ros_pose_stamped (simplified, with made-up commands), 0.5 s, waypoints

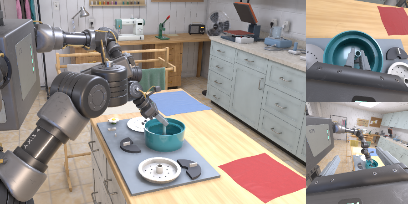R 373 -223 500, -4 100 -7, 93 6 36, 110. L 632 241 116, 71 -2 -71, -3 -100 0, 15. Base. Camera 372 -1037 713, 15 92 -36, 99 -15 2
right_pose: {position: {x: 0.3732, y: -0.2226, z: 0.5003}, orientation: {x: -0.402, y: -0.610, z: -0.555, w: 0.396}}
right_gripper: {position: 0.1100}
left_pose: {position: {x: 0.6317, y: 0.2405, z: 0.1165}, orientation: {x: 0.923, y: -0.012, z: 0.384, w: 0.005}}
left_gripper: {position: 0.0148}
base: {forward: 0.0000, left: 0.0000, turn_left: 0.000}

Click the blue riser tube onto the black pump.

right_pose: {position: {x: 0.3782, y: -0.2213, z: 0.4997}, orientation: {x: -0.404, y: -0.610, z: -0.554, w: 0.397}}
left_pose: {position: {x: 0.6328, y: 0.2405, z: 0.1125}, orientation: {x: 0.927, y: -0.014, z: 0.374, w: 0.004}}
left_gripper: {position: 0.0268}
base: {forward: -0.0002, left: 0.0000, turn_left: 0.000}
